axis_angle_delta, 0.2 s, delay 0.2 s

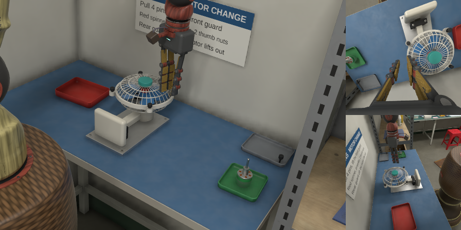R 579 13 972, 0 1 -100, 7 100 0, 22. Base. Camera -216 -705 1565, 63 56 -54, 70 -71 9

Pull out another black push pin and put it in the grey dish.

position: -4.4 8.8 1.2; rotation: 0.17 0.05 -0.98 4.4
base: 0.0 0.0 0.0
